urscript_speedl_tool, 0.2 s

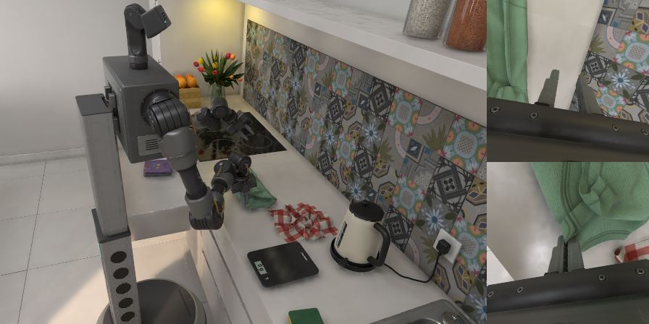R 60 931 1283, 16 99 6, 93 -17 34, 3. L 67 740 1551, 66 72 23, 67 -70 25, 28. Base. Camera 1323, 3 50 87, 100 -6 0

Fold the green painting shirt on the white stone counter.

speedl(in_tool([-0.024, -0.034, 0.012, 0.00, 0.00, 0.00]), a=5) # right
rq_move(241) # right
speedl(in_tool([0.000, 0.000, 0.000, 0.00, 0.00, 0.00]), a=5) # left
rq_move(190) # left
set_base([0.000, 0.000, 0.00])
